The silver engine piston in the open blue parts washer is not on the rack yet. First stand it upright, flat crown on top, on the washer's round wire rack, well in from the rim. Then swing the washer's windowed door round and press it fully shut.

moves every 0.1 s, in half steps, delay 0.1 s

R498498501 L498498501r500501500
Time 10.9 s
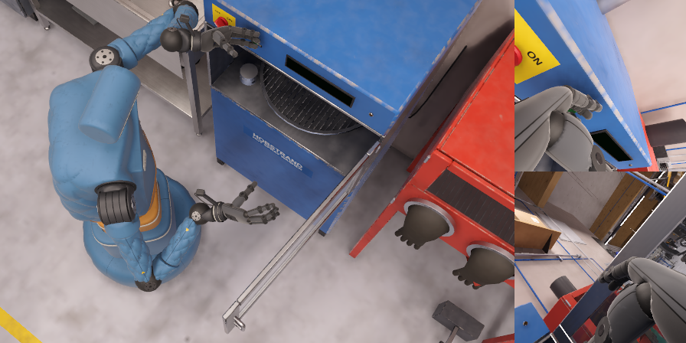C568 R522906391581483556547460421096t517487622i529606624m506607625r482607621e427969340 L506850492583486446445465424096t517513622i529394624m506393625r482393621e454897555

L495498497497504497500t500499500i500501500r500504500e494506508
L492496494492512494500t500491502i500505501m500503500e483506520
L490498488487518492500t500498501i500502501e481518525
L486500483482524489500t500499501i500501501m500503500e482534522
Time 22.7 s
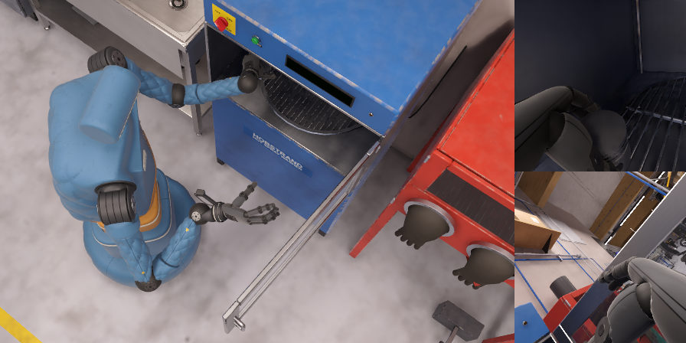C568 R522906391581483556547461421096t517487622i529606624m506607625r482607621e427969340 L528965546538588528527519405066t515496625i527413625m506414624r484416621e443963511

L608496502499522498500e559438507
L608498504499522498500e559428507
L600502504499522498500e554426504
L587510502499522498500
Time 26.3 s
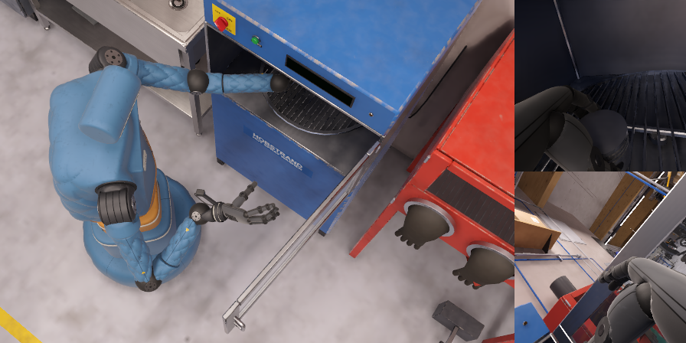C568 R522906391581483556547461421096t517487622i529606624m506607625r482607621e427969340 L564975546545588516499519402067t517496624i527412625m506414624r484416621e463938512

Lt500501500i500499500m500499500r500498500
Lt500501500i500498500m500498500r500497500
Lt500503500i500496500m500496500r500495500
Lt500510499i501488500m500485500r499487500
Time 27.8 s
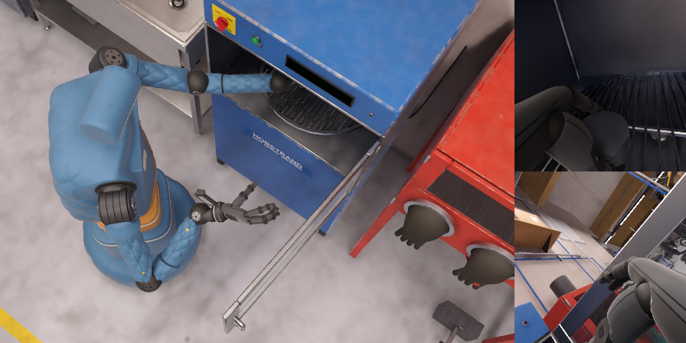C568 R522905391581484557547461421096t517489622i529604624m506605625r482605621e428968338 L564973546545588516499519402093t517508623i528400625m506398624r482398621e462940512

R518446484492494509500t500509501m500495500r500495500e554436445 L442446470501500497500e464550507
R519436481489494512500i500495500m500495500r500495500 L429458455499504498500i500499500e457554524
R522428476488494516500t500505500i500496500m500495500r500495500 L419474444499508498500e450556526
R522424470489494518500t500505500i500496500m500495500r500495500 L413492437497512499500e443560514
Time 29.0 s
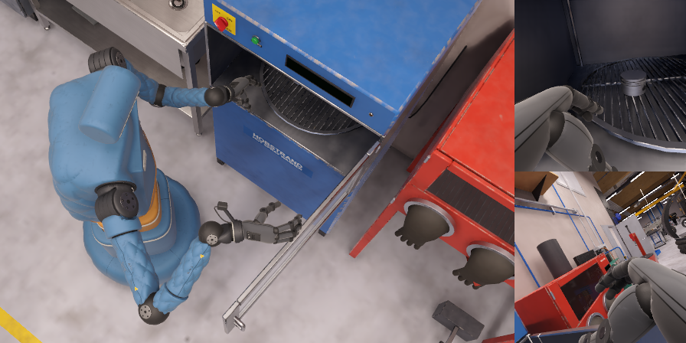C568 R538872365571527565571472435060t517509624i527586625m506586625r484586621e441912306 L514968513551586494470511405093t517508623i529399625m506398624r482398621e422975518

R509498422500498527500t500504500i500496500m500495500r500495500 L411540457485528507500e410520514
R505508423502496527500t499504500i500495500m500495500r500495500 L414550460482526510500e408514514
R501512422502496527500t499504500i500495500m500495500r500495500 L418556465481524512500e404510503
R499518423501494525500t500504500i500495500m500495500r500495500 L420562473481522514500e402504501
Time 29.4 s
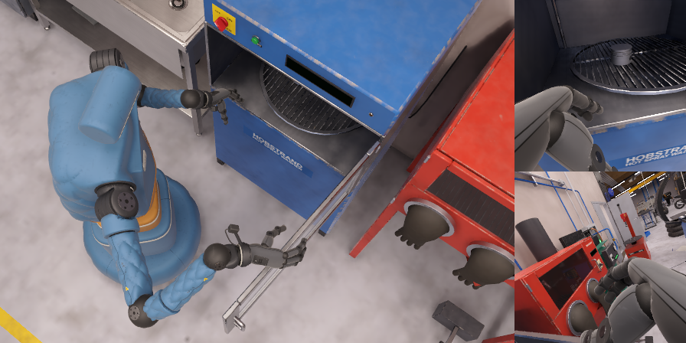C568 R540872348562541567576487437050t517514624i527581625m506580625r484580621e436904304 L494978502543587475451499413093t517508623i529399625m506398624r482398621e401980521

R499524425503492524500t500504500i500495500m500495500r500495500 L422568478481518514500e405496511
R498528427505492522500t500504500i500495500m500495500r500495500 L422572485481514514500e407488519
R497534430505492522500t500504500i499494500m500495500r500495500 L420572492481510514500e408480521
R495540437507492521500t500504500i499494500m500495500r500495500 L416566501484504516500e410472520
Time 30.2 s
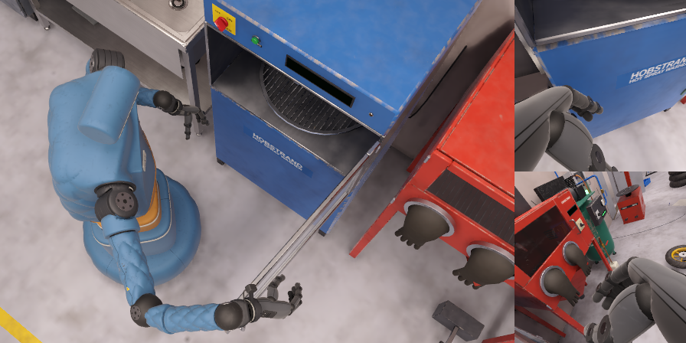C568 R538888319535552578583521449028t517523624i525567625m506568625r486567621e438905304 L458999498519583448442467425093t517508623i529399625m506398624r482398621e359972527

R471520513503488516500t500505500i499494500m500495500r500495500 L416538533499492511500
R472510517502490514500t500505500i499494500m500495500r500495500 L430526530499492509500
R476506518503490510500t500505500i499494500m500495500r500495500 L447518525500494506500
R483502514502494506500t500505500i499493500m500495500r500495500 L467510515499496504500
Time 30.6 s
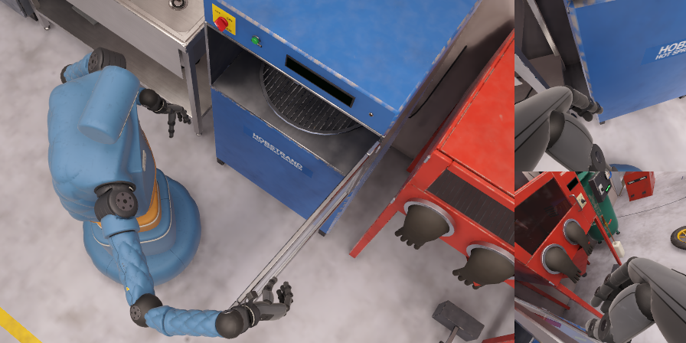C568 R532893321521552583585533458016t517528624i525560625m506562625r486561621e438905304 L440999504516584448450462422093t517508623i529399625m506398624r482398621e343961530

Rt500505500i499493500m500495500r500495500 L485504507
R497498503t500505500m500495500r500495500
Rt500505500i500497499m500495500r500495500
Rt500505500m500496500
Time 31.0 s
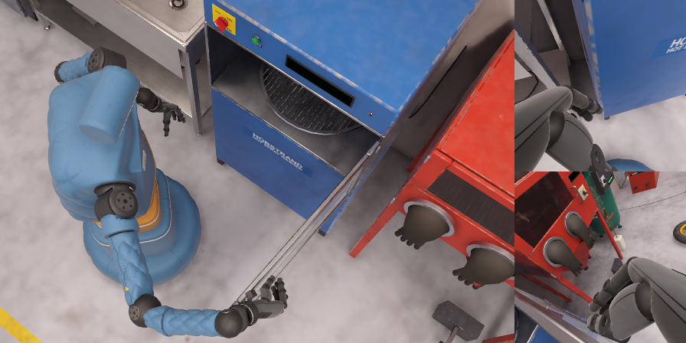C568 R531894322517552584585535461003t517534624i524552626m506555625r487555621e437905304 L436999506516584448452460422093t517508623i529399625m506398624r482398621e340958530

Rt500506500
Rt500503500
R495494504t501508497i500495498m500497498 L501500502
R493492504t502515494i499491496m500495497
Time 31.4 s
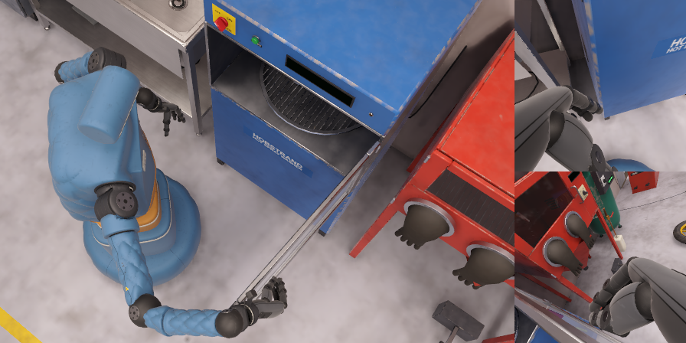C568 R531894322517552584585535461000t517539624i524552625m506552625r487552621e437905304 L436999506516584448452460422093t517508623i529399625m506398624r482398621e340958530

Rt502518493i499489496
Rt501509497i500494498m500498499 L498500501
Rt501501499i500498499m500500501
hold
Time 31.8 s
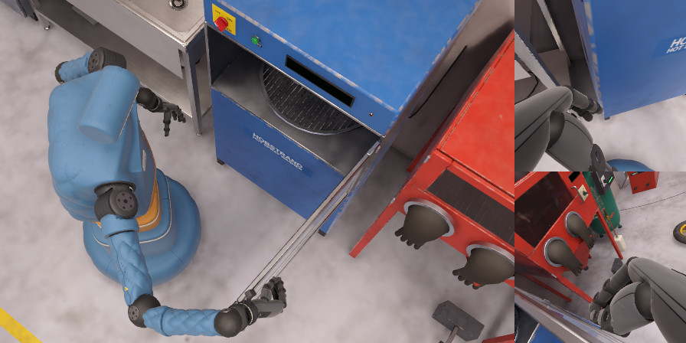C568 R530893322517552584585535461000t516542623i524551625m506550624r487552621e437904304 L436999506516584448452460422093t517508623i529399625m506398624r482398621e340958530

R492498509501498504500t500501499i500498499
R481500519500494508500t500502499
R472502525501490510500
R470500530501490510500
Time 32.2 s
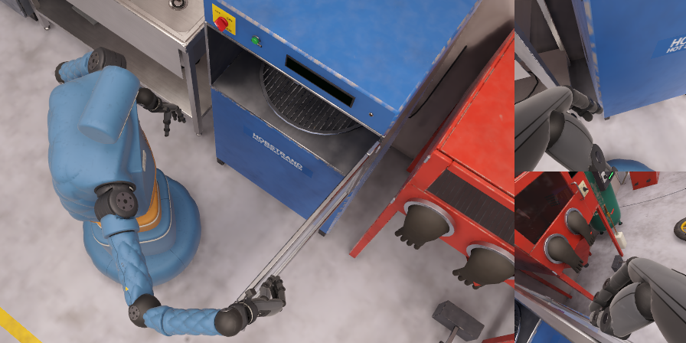C568 R529894323515552584585537462000t516540623i524551624m506550625r487552621e437904304 L436999506516584448452460422093t517508623i529399625m506398624r482398621e340958530

R464500539502490512500
R456500547502488514500m500500499
R449500558502486518500
R444498568500484519500
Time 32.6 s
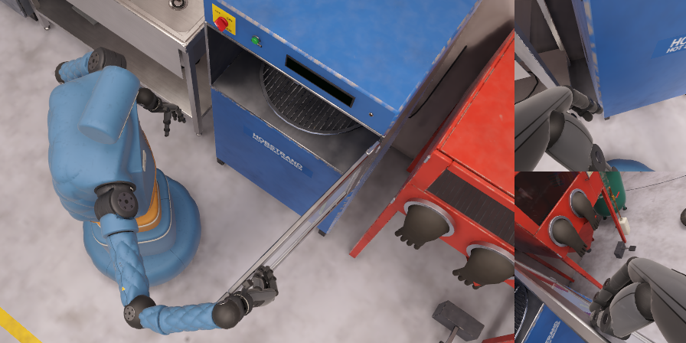C568 R521895332503551586583546470000t516540623i524552625m506550624r487552621e433902303 L436999506516584448452460422093t517508623i529399625m506398624r482398621e340958530

R440496577500484519500
R437494585500486519500
R438494589499488517500
R441496592498490515500
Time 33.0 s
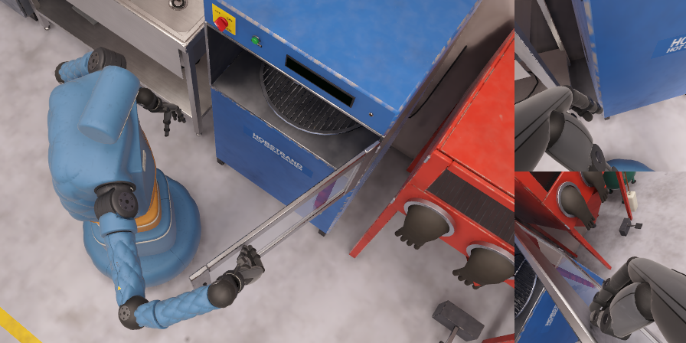C568 R508894348486551585578558478000t516541622i524552625m506551624r487552621e430899302 L436999506516584448452460422093t517508623i529399625m506398624r482398621e340958530

R443498593500490513500
R446498596501492510500
R451498599501494510500
R456500600502496508500
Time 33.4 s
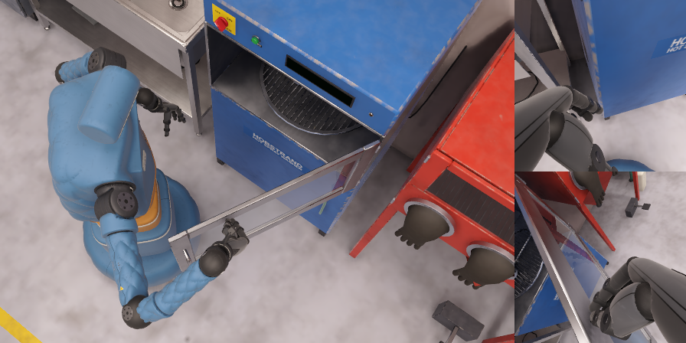C568 R497894366476550583574565483000t516541622i524552625m506551624r487552621e434902303 L436999506516584448452461422093t517508623i529399625m506398624r482398621e340958530

R461500602504496505500
R465498603506498505500
R470496606
R472496605504500501500
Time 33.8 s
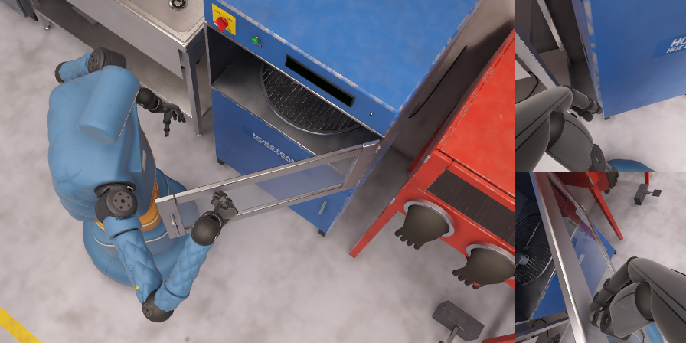C568 R487895391471546584571569486000t516540622i524552625m506551624r487552621e447908309 L436999506516584448452461422093t517508623i529399625m506398624r482398621e340958530

R477498608506502500500t501503500
R482498608506504500500i500497499
R487498607506504500500
R492498607506506498500
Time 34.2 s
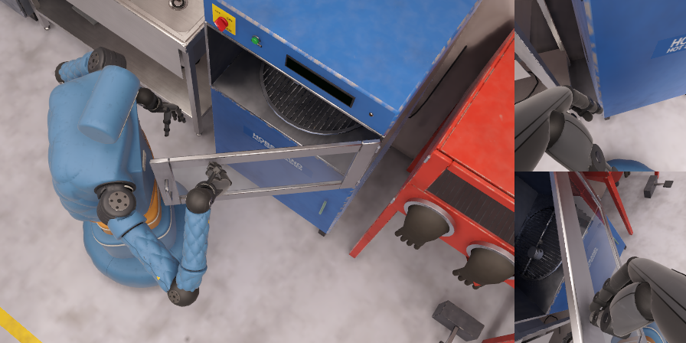C568 R483895411472544585570570488000t516540623i524551625m506551624r487552621e465910321 L436999506516584448452461422093t517508623i529399625m506398624r482398621e340958530

R498498501500500500500i500499500
Ri500498499m500499500
R500498500i500498499
Rt501502499
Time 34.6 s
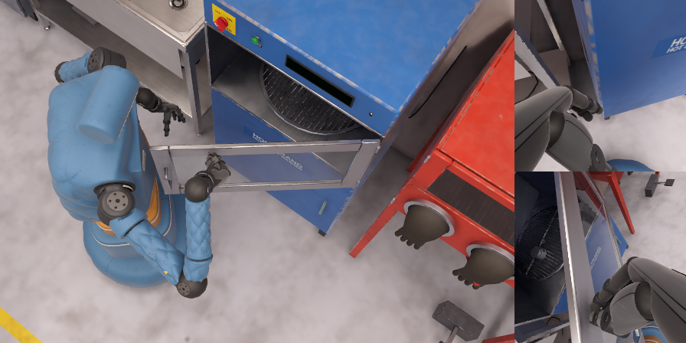C568 R483895419473544586570570486000t516540623i524551625m506551624r487552621e469909325 L436999506516584448452460422093t517508623i529399625m506398624r482398621e340958530

hold
R499498498
R499500498
Re495500497 L500500500500500500500e502496499
Re490496495 Le501492497
Re487492492 Le501488496
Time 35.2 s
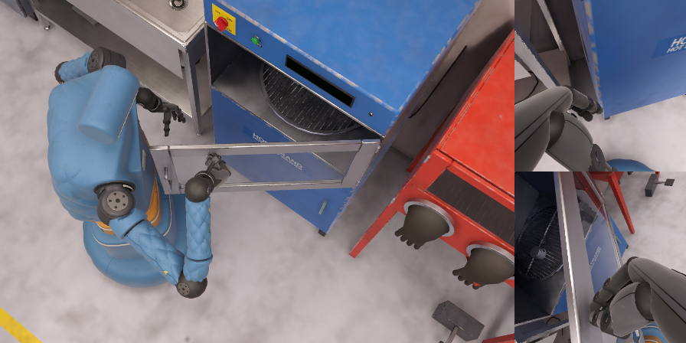C568 R483895419473544586570570486000t516540623i524551624m506550624r487552621e468909325 L436999506516584448452460422093t517508623i529399625m506398624r482398621e340958530

R496498501 L498498501
hold
hold
hold
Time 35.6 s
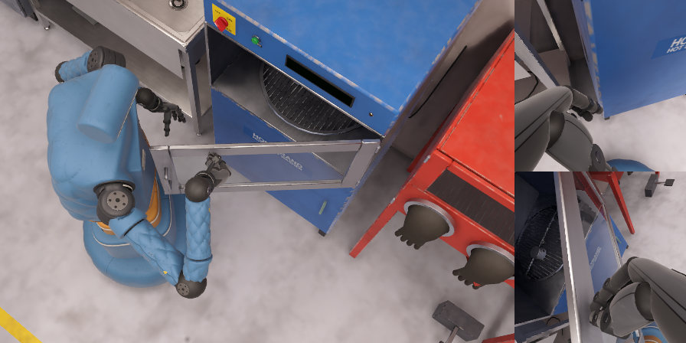C568 R483895419473544586570570486000t516540623i524552624m506550624r487552621e468909325 L436999506516584448452460422093t517508623i529399625m506398624r482398621e340957530

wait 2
R498498501
Re495498497 L498500501e501496497
Re490494495 Le501490497
R497500499e485492492 Le503488497
Rt501503500e482492491 L497500499e505486494
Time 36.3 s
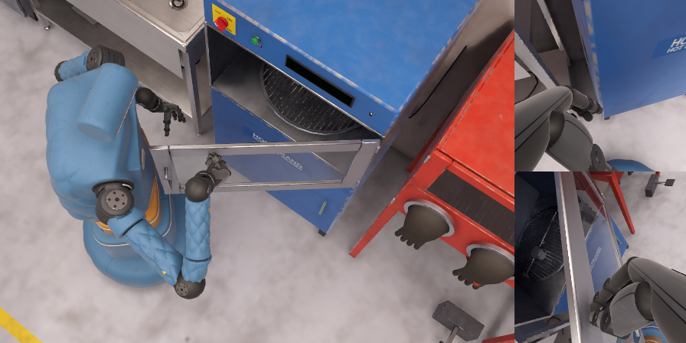C568 R483895419473543586570570487000t516540623i524552624m506550624r487552621e467908324 L436999506516584448452460422093t517508623i529399625m506398624r482398621e340956530

Re481488491 Le505482494
Ri500497499e478484490 Le505478494
Rt501503499e476480489 Le506476492
Re476478489 Le506474492
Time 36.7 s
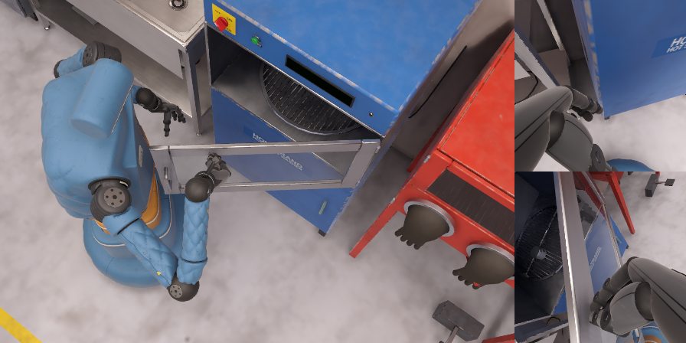C568 R483895419473543586570570487000t517541624i524552624m506550624r487552621e463905322 L436999506516584448452460422093t517508623i529399625m506398624r482398621e341952529

Re476478491 Le508474491
Rt500503499i500498500e476478491 Le508474491
R498498501e476476491 Le508474493
Ri500498499e478476490 Le508474493
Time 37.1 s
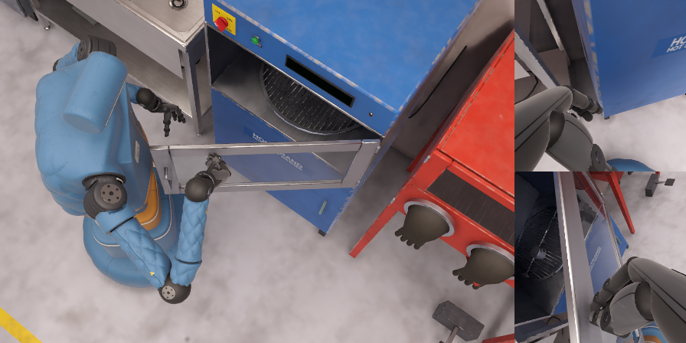C568 R483895419473543586570570487000t516541623i524552625m506550624r487552621e457900320 L436999506516584448452460422093t517508623i529399625m506398624r482398621e342946527

Rt501503499i500497499e479476492 Le508474491
Re479476492 L498498501e510474491
Re481476493 Le510474493
Re484480495 Le508478493
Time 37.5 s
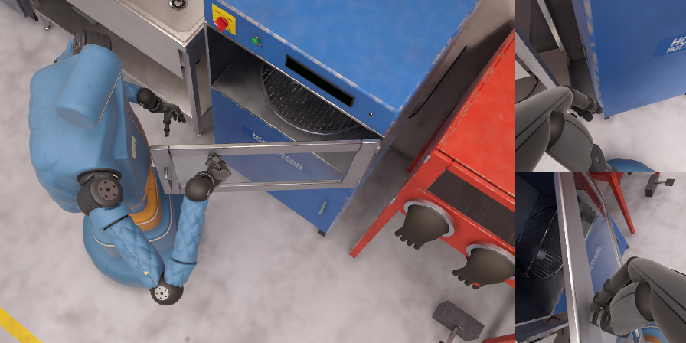C568 R483895419473543586570570487000t516541623i524552625m506550624r487552621e453895318 L436999506516584448452460422093t517508623i529399625m506398624r482398621e344940525

R498496501e489484497 L498496501e506484494
Re493488498 Le503490497
hold
Ri500498499
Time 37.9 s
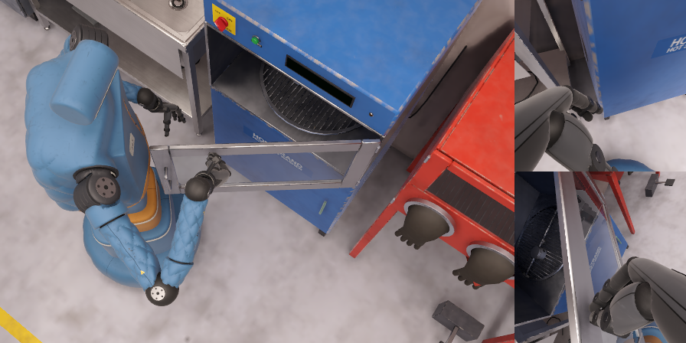C568 R483895419473543586570570486000t516540623i524551625m506550624r487552621e450891317 L436999506516584448452460422093t517508623i529399625m506398624r482398621e345936524

hold
hold
R495496516
R494496533502502499500
R495496545504502499500
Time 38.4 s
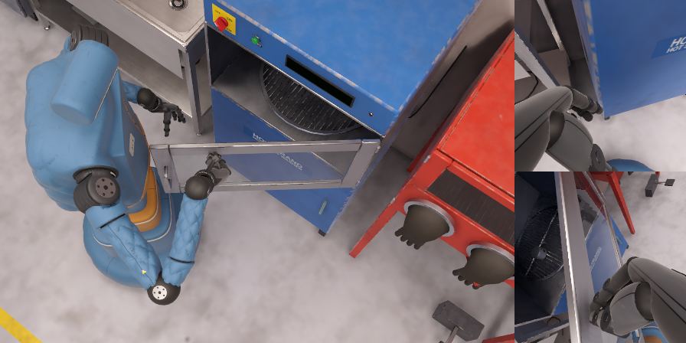C568 R483895420473544586570570486000t516541623i524552625m506550624r487552621e451891318 L436999506516584448452460422093t517508623i529399625m506398624r482398621e345936524

R496496547
R497498556503504497500
R497498564503506497500
R499498578504506499500
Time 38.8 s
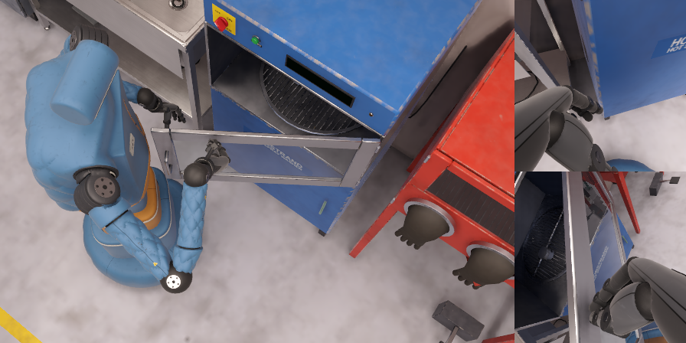C568 R483895432476542588571569486000t516541623i524552625m506550624r487552621e458895326 L436999506516584448452460422093t517508623i529399625m506398624r482398621e345936524

R505496589505506496500
R507496596507508496500
R510496599507510496500
R515498596507510496500
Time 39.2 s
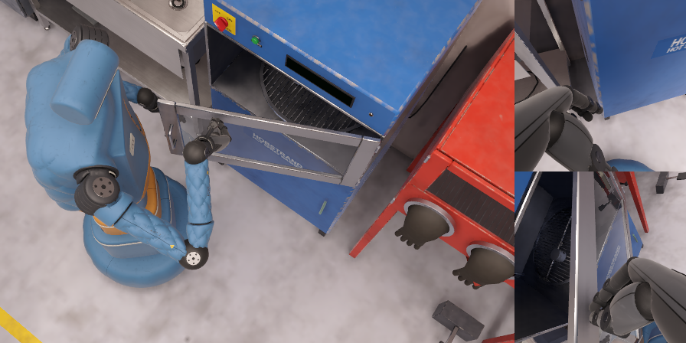C568 R485895452481538591571569486000t516541623i524552625m506550624r487552621e469899344 L436999506516584448452460422093t517508623i529399625m506398624r482398621e345936524

R518498591506510494500
R520498584506510494500t500502499
R523498579507510496500
R523498573507510496500e508500565
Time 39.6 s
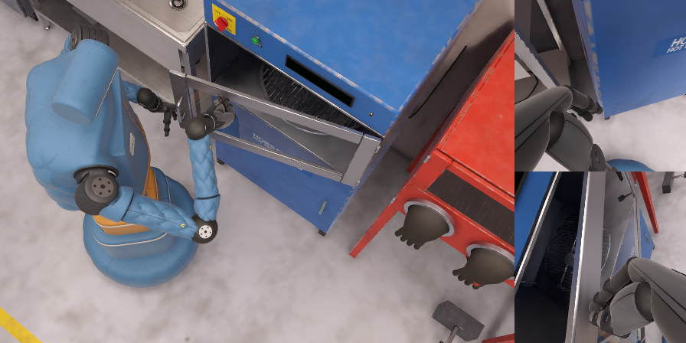C568 R489895472489535593573567484000t516540623i524552625m506550624r487552621e476902364 L436999506516584448452460422093t517508623i529399625m506398624r482398621e345936524

R523498566507510496500t501503499e506496559
R526496561505508496500
R526498555505508496500i500497499
R524498551505508496500
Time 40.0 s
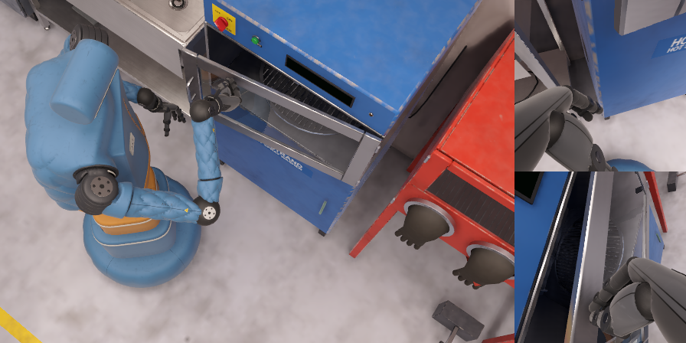C568 R495895487496531595573565482000t516540623i524551625m506550624r487552621e477901378 L436999506516584448452460422093t517508623i529399625m506398624r482398621e345936524

R523498545503508497500
R521498540503506497500
R520498536503506497500i500498499
R517498533503506497500
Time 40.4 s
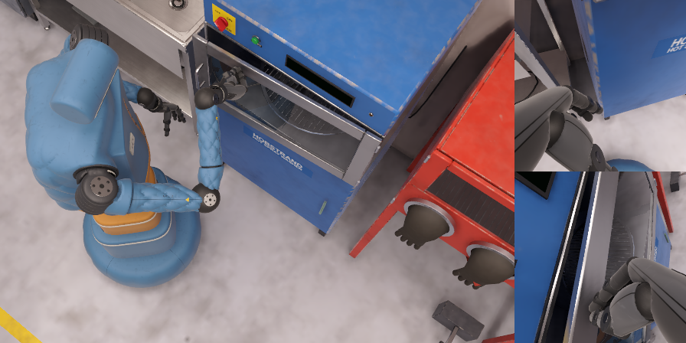C568 R501895498501528596574564480000t516540623i524551625m506550624r487552621e477901388 L436999506516584448452460422093t517508623i529399625m506398624r482398621e345936524

R515496527503504497500
R514496523504504499500e500492519
R510498518
R509498514501502497500
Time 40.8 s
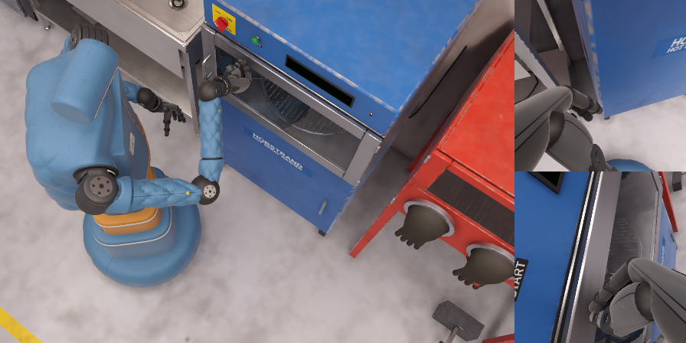C568 R505895504505526596574564479000t516540623i524551624m506550624r487552621e476900394 L436999506516584448452460422093t517508623i529399625m506398624r482398621e345936524

R506496511501502497500
R504494511
Rt501503499i500501501
hold
Ri500502501
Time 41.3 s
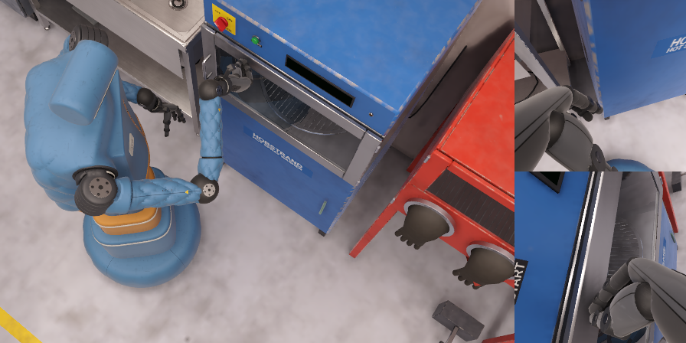C568 R506895504506526596574563478000t516538623i524548623m506550624r487552621e476900395 L436999506516584448452460422093t517508623i529399625m506398624r482398621e345936524

R500494506t501503499i500504501m500501500r500501500
R486494488t500490502i501517505m500514504r499513503
R471496461t499468503i503536505m500532505r497537504
R461502428t500454500i504547500m500550501r496548500e499522437
R458504406t501459496i504541495m500538498r497538497e498522419
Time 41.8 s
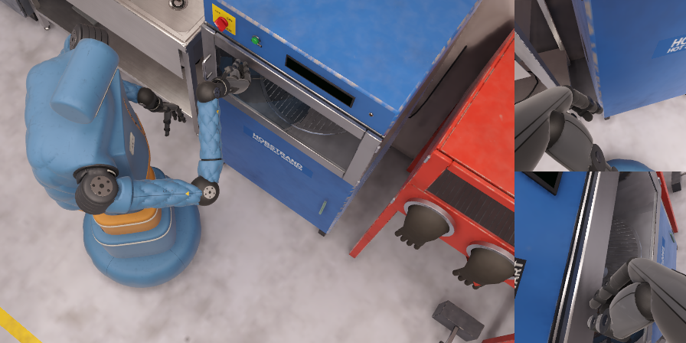C568 R504895503506526596574563479008t516534624i525559627m506558626r486559623e476902392 L436999506516584448452460422093t517508623i529399625m506398624r482398621e346936524

R461508403r498520496e484538423
R470510411m500511497r499509498e475546433
R480510429
R486508448
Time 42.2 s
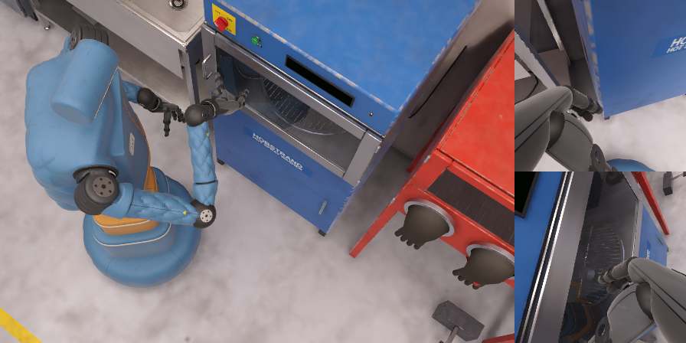C568 R495897482506526596574563478096t516488622i529606623m506603626r482605622e473909376 L436999506516584448452460422093t517508623i529399625m506398624r482398621e345936524

R491504471
hold
R497498497t500501500
hold
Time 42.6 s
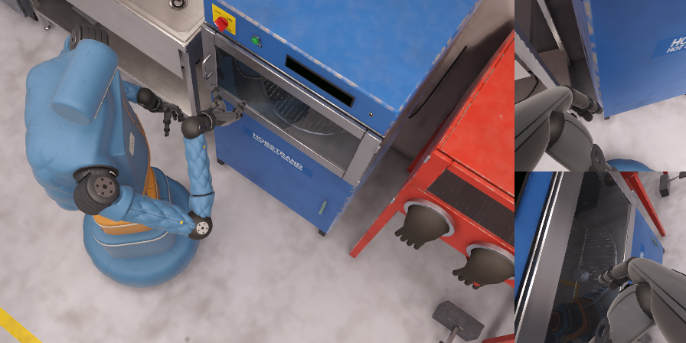C568 R494898475506526596574563479096t516486622i529607623m506607625r482607621e471911369 L436999506516584448452460422093t517508623i529399625m506398624r482398621e345936524

hold
hold
hold
hold
